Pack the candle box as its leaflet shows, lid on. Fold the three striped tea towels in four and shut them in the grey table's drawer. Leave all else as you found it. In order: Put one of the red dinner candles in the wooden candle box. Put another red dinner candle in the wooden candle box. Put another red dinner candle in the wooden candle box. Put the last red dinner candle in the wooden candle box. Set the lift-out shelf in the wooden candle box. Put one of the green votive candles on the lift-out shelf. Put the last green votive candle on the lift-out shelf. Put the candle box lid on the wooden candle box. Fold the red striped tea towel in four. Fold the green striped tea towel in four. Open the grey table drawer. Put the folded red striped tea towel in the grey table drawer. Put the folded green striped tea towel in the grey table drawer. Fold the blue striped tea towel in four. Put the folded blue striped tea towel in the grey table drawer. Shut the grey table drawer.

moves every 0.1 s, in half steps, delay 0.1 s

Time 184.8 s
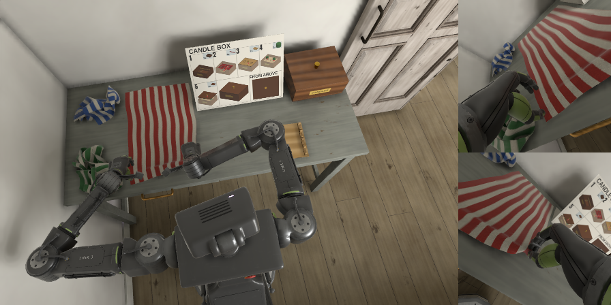C567 R447793359499600505472495596000t518542623i524557626m509555625r490543556l478542551e527735359 L384799346500600500518500402049t515485624i524421625m506421625r490460566l479461560e357734254

L503532497500500500500
L503528497
L503524497
L503514499
L503506499
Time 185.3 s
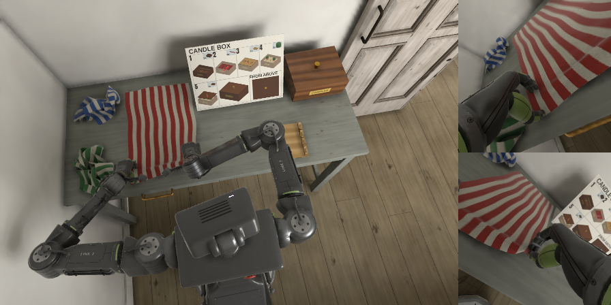C567 R447793359499600505472495596000t518542623i524557626m509555625r490543556l478542551e527735359 L385807345500600499518499402050t515486624i524421625m506421625r490460566l479461560e357736256

L501504498
hold
Lm500498501
hold
Lt500498500i500501500m500500501
Lt500499500m500499501
Lt500495500i500502500m500502500
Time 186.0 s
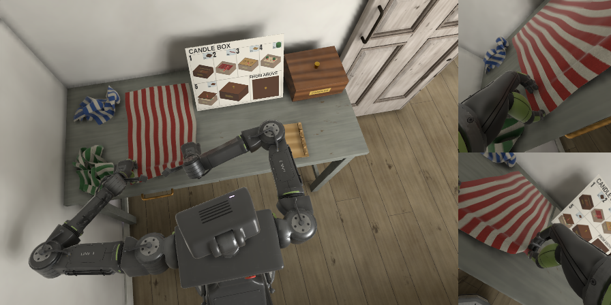C567 R447793359499600505472495596000t518542623i524557626m509555625r490543556l478542551e527735359 L384807346500600500518500402048t515485624i524422625m506422625r490460566l479461560e357736256

Lt501490499i499504500m500504500r500500497l500500498
Lt501485498i499507499m500506499
Lt501483497i499510499m500509498r500500497l501500497
Li500509499r500500497l501499497
Lt500496500m500504500
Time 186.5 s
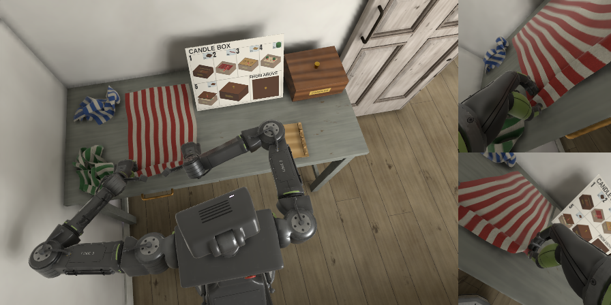C567 R447793359499600505472495596000t518542623i524557626m509555625r490543556l478542551e527735359 L384807346500600500518500402020t516466622i523431624m506431623r490460562l479461556e357736256

Li500503500l500500499
Lt499506501i500499500m500499501r500500501l501500501
Lt499510502i500496501m500497501r500500502l500500503
Lt499511502i500495501m500496501
Lt500509501m500495501r500500502l500500503
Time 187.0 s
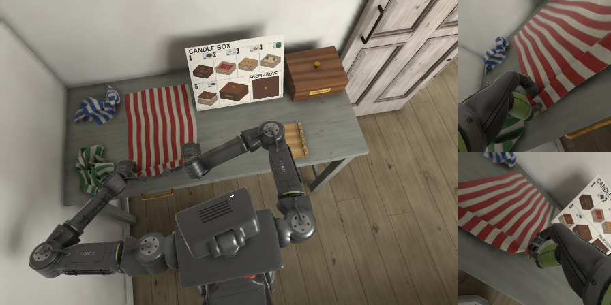C567 R447793359498600505472495596000t518542623i524557626m509555625r490543556l478542551e527735359 L384807346500600500518500402028t515474624i523431624m506431624r490460563l479460558e357736256

Lt500507501i501495501m500496501r500500502l500500502
Lt500504500i501498501m500498501r500500502
Lt500501500i501497501m500497501r500500502
Lt500494499i500501500m500501500r500500501
Lt501488498i500503499m500504499r500499498l500500498
Lt501482496i499507498m500507498r500500497
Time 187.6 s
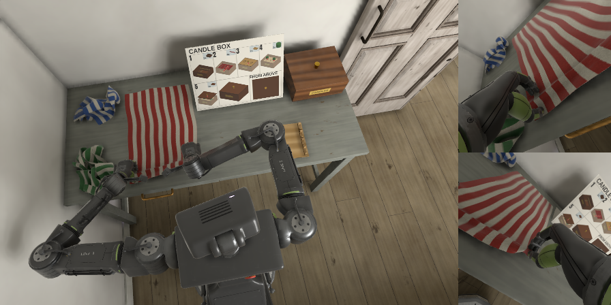C567 R447793359499600505472495596000t518542623i524557626m509555625r490543556l478542551e527735359 L384807346500600500518500402032t515476624i524430625m506429625r490460566l479460559e357736256

Lt502477493i499511498m500511497r500500497l501500497
Lt502480493i499511498m500510497r500500497
Lt501488496i499508498m500507498r500500497l501499498
Lt500498501i500504500m500503500r500500497l500500498
Lt499501502i500503500m500501501r500500497l500500498
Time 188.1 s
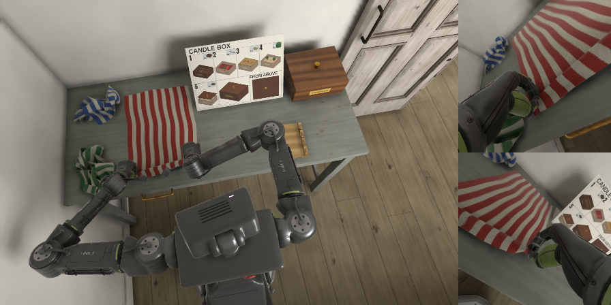C567 R447793359499600505472495596000t518542623i524557626m509555625r490543556l478542551e527735359 L384808345500600499518499402000t517453618i523440623m506441621r490460561l479460556e357736256

Lt499504502i500502500l500500498
Lt499505502i500502500m500500501r500499497l500499498
Lt499505503l500499498
Li500501501l500499498
Lt500500501r499499499
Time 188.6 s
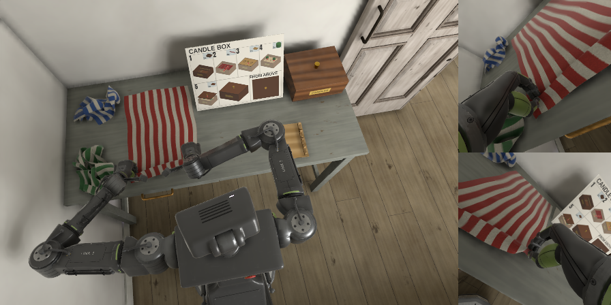C567 R447793359499600505472495596000t518542623i524557626m509555625r490543556l478542551e527735359 L384807346500600499518499402002t516458621i523442624m506441623r490459557l479459552e357736256

Lt501493498i500504499m500504499r499498500
Lt501492497i500505499m500505499r499498500
Lt501488495i499507498m499507498
Lt501487495i499507498m499507498r500499499
Lt502481491i498510496m499509496
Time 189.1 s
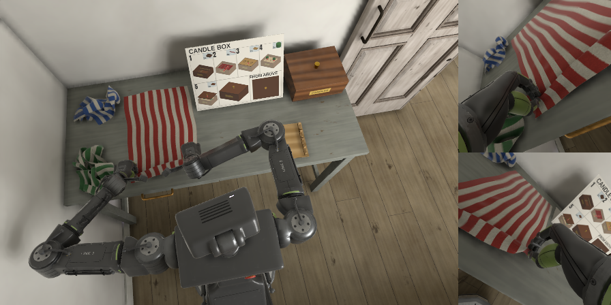C567 R447793359498600505472495596000t518542623i524557626m509555625r490543556l478542551e527735359 L384807345500600499518499402000t516457622i523444624m506444623r490457557l478459551e357736256

Lt503479490i498511496m500510496
Lt503476487i497513494m500511494
Lt503475487i497514494m500511494
Lm499512494
Li498515494
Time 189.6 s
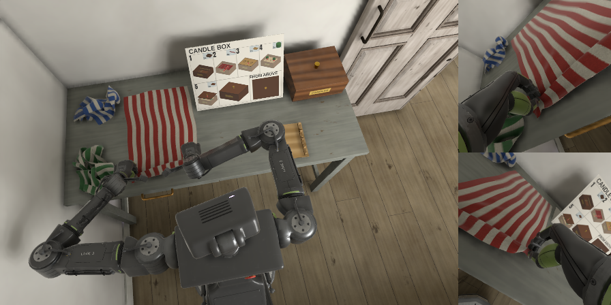C567 R447793359498600505472495596000t518542623i524557626m509555625r490543556l478542551e527735359 L385807345500600499518499402000t516455621i522444624m507445623r490457556l478459551e357736256

Lt504475487
L501502498
hold
Li498516493
Lt504475486m499513494
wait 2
Lt504475486
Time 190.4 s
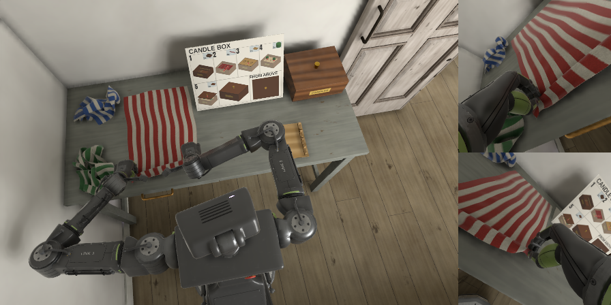C567 R447793359498600505472495596000t518542623i524557626m509555625r490543556l478542551e527735359 L385807346500600499518499402000t515455621i523444624m504447623r490457556l478459551e357736256

hold
hold
hold
hold
Li497515494
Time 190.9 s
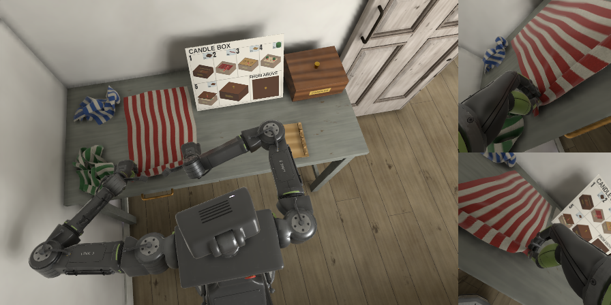C567 R447793359498600505472495596000t518542623i524557626m509555625r490543556l478542551e527735359 L385807346500600499518499402000t514454621i523445624m504447623r490457556l478459551e357736256

hold
hold
Lt505475487
Li498515493
hold
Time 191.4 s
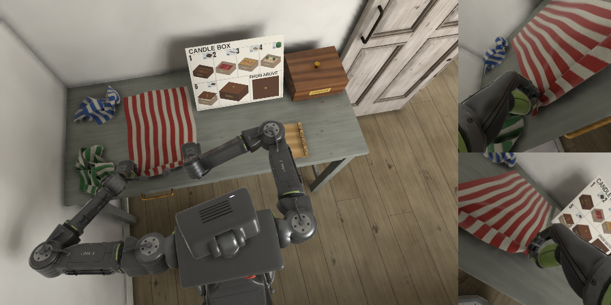C567 R447793359498600505472495596000t518542623i524557626m509555625r490543556l478542551e527735359 L385807346500600499518499402000t514454621i522445625m504447623r490457556l478459551e357736256

Lt505475486m501512493
Lt504475486
Li496516493
Lm502511494
hold
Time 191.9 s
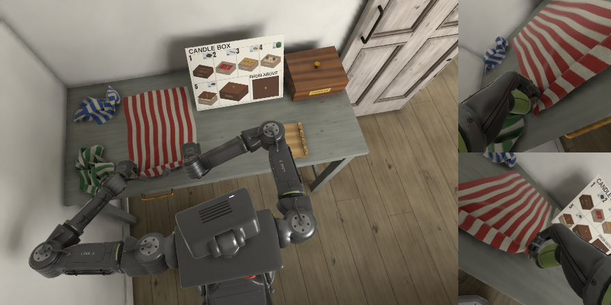C567 R447793359498600505472495596000t518542623i524557626m509555625r490543556l478542551e527735359 L385807346500600499518499402000t515453621i523444625m503448623r490457556l478459551e357736256

hold
hold
hold
hold
hold
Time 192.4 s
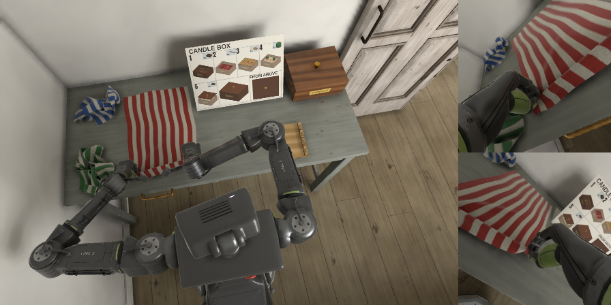C567 R447793359498600505472495596000t518542623i524557626m509555625r490543556l478542551e527735359 L385807346500600500518499402000t515453621i523444625m505447623r490457556l478459551e357736256

hold
hold
hold
hold
hold
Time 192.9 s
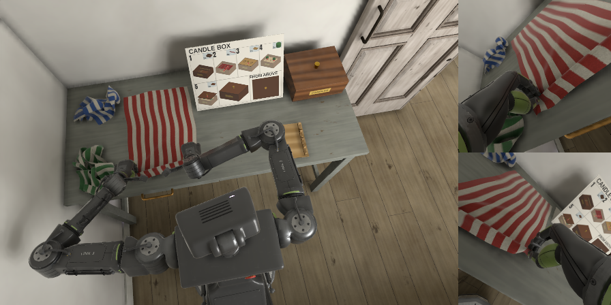C567 R447793359498600505472495596000t518542623i524557626m509555625r490543556l478542551e527735359 L385807346500600500518500402000t516453621i523444625m505447623r490457556l478459551e357736256

hold
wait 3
L500500496
L499494497
L500484500
L499474502m500512494
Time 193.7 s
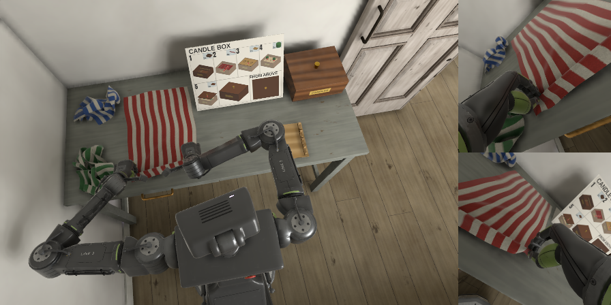C567 R447793359499600505472495596000t518542623i524557626m509555625r490543556l478542551e527735359 L384806346500600499518499402000t516453621i523444625m505447623r490457556l478459551e357735256

L502468501
L501464503
L501464503
L501464503
L499466502
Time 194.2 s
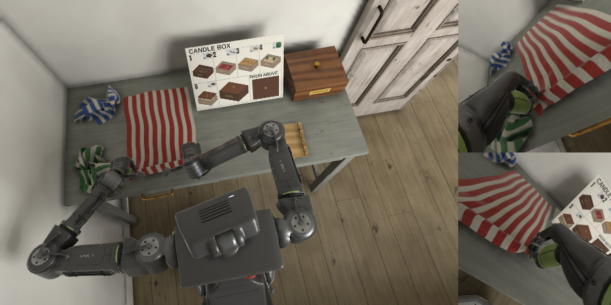C567 R447793359499600505472495596000t518542623i524557626m509555625r490543556l478542551e527735359 L384797346500600499518499402000t515453621i523444625m502449623r490457556l478459551e357734254

L501472503
L502480501
L502486501
hold
hold
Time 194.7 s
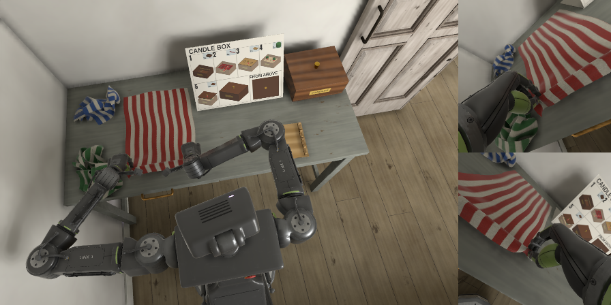C567 R447793359499600505472495596000t518542623i524557626m509555625r490543556l478542551e527735359 L384793347500600499518499402000t515453621i523444625m502449623r490457556l478459551e357733254

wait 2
R503490499 L503490499
R503480499502500501500 L503480497502500501500
R503466497504500502500 L502466496506500502500
R502454494504500500500 L502454496508500501500
R502444494506500500500 L502442494508500501500
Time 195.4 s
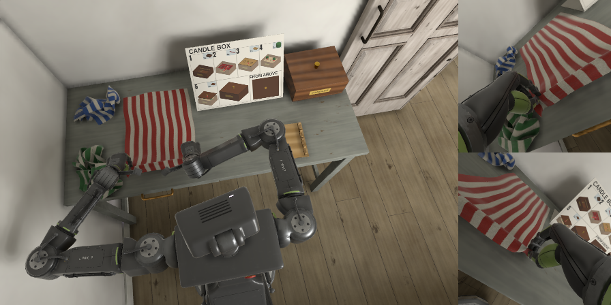C567 R447787359498600506472493596000t518542623i524557626m509555625r490543556l478542551e527731359 L384788347499600502518502402000t515453621i523444625m502449623r490457556l478459551e357732252

R502436494507500503500 L502434494508500501500
R504432495507500503500 L504432495510500502500
R503432497506500500500 L504432495510500502500
R503434497506500500500 L502432496510500502500
R504434495507500503500 L504434495510500502500
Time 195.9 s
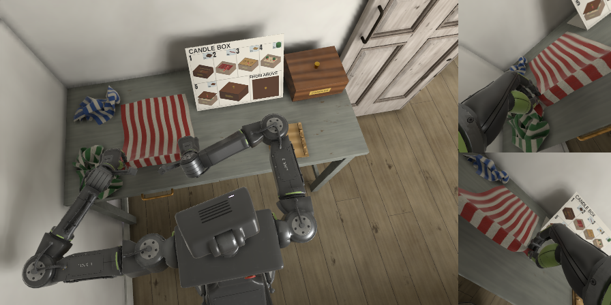C567 R447770358497599513472487595000t518542623i524557626m509555625r490543556l478542551e527721358 L384770346498599511519511402000t515452621i523444625m502449623r490457556l478459551e358730247

R506434496507500503500 L504434495510500502500
R506434496507500503500 L506432496510500502500m503509495
R509434495507500503500e503442486 L509432495510502502500i497518492
R511434494510500502500e507436483 L510434496512502503500
R513434495512500503500e511432479 L513434495512502503500
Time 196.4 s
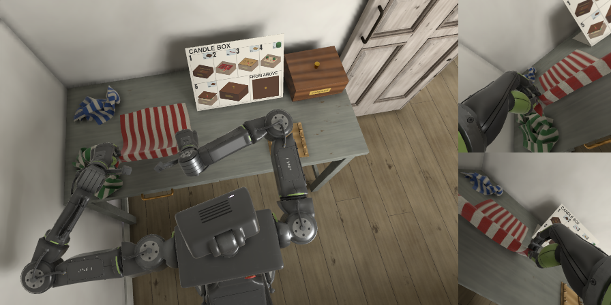C567 R448752358494598520472479594000t518542623i524557626m509555625r490543556l478542551e529707356 L385752346496598521517521404000t515452621i523443625m503449623r490457556l478459551e358729246

R516434493514500503500e514438477 L515434495514502503500m502510494
R518434494514500503500e514452482 L516434493514502502500
R519436495513500505500e517450479 L518436494514504502500
R519436497513500505500e522442472 L519436497514504503500
R521438496514500503500e521452474 L521438496514502503500
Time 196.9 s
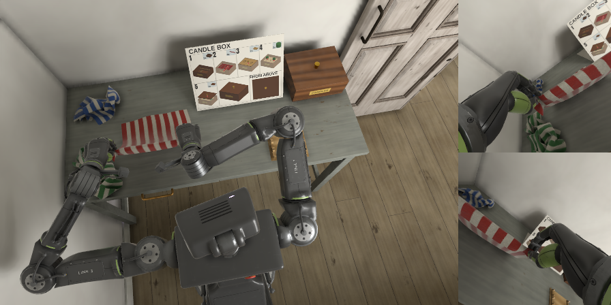C567 R452734357490594533473466590000t518542623i524557626m509555625r490543556l478542551e535691349 L388734345495594534514534407000t515452621i522443626m503449623r490457556l478459551e358729248

R526442495514500503500e525468482 L525442497514502502500
R533446498514500503500 L531444498513504501500
R539452501509500504500 L539450501508502501500
R544456503506500502500 L544456503506502502500
R551460508 L550460505504502502500e499480554
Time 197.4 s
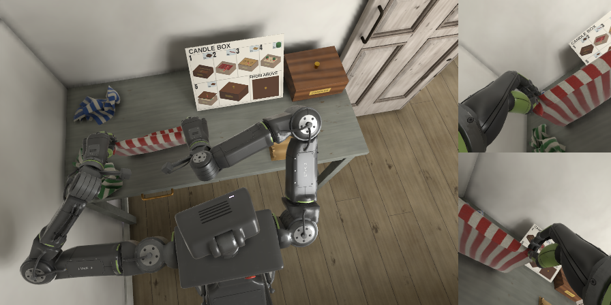C567 R460719357487590543474456586000t518542623i524557626m509555625r490543556l478542551e545685346 L396719345494590544512544411000t516452621i522442626m504449623r490457556l478459551e357726258

R553464507504502502500 L555464508504502500500
R558466506 L558466506504502500500
R560468507504500500500 L559468505504502502500
R560468507 L560468507504502502500
R559468505504500502500 L560468507504502500500
